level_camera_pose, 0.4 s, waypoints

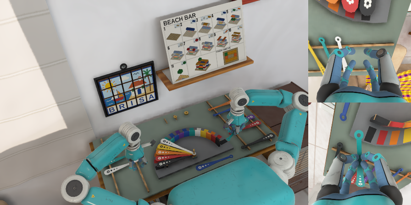R 291 977 887, -1 100 -1, -2 1 100, 11, tips 0 -12 122, 13 0 122, 0 13 122, -12 0 123. L -182 976 728, -1 100 0, 90 1 -44, 32, tips 0 22 124, 23 0 123, 0 -23 123, -22 0 123. Base. Camera 1061, -7 64 76, 99 11 0
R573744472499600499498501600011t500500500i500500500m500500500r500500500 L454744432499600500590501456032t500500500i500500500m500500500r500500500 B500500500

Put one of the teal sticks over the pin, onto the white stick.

R551740468499600498445501584000t500506497i491500495m500490495r511500494 L454744432499600501590501456032
